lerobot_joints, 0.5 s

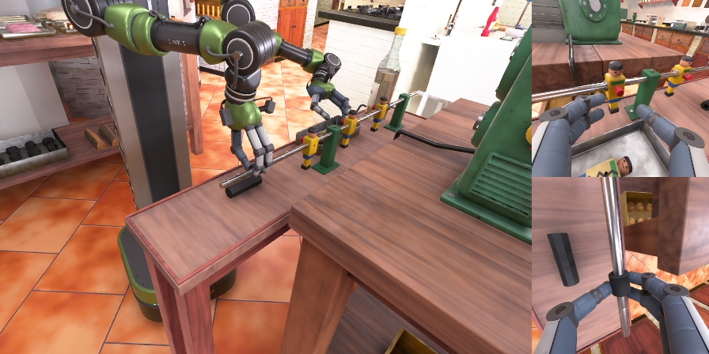R joints -32 22 70 5 -106 23, 552 49 116, 41 6 -91, 90 15 42, 16, tips 0 -18 143, 12 17 146, -12 14 145. L joints 64 1 70 64 -112 -15, 425 416 115, 91 -24 -35, -26 -97 0, 43, tips 0 31 145, 12 -29 147, -12 -29 147. Torso joints 830. Base. Camera 983 -236 466, -65 48 -58, 55 83 6
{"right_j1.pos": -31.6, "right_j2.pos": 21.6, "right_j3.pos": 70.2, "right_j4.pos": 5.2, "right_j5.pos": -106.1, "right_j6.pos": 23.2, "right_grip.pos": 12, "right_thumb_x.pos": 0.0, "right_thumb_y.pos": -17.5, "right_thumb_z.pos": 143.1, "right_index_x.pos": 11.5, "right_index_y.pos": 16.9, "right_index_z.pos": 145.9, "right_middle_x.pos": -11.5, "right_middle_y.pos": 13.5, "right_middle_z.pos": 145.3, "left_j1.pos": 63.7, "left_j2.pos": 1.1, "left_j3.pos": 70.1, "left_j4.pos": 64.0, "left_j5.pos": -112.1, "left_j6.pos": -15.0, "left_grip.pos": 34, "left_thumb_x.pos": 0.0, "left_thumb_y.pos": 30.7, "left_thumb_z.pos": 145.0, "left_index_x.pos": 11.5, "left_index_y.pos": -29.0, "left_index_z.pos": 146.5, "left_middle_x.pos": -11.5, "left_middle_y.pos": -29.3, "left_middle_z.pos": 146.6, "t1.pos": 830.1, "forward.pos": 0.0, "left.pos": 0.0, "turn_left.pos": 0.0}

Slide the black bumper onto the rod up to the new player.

{"right_j1.pos": -41.8, "right_j2.pos": 30.9, "right_j3.pos": 55.6, "right_j4.pos": 7.8, "right_j5.pos": -99.4, "right_j6.pos": 31.9, "right_grip.pos": 1, "right_thumb_x.pos": 0.0, "right_thumb_y.pos": 5.3, "right_thumb_z.pos": 132.2, "right_index_x.pos": 11.5, "right_index_y.pos": -4.7, "right_index_z.pos": 136.4, "right_middle_x.pos": -11.5, "right_middle_y.pos": -3.9, "right_middle_z.pos": 137.8, "left_j1.pos": 63.8, "left_j2.pos": 1.4, "left_j3.pos": 69.6, "left_j4.pos": 63.9, "left_j5.pos": -112.2, "left_j6.pos": -15.1, "left_grip.pos": 34, "left_thumb_x.pos": 0.0, "left_thumb_y.pos": 31.5, "left_thumb_z.pos": 144.9, "left_index_x.pos": 11.5, "left_index_y.pos": -29.6, "left_index_z.pos": 146.4, "left_middle_x.pos": -11.5, "left_middle_y.pos": -29.1, "left_middle_z.pos": 146.7, "t1.pos": 830.1, "forward.pos": -0.1, "left.pos": 0.3, "turn_left.pos": 0.0}
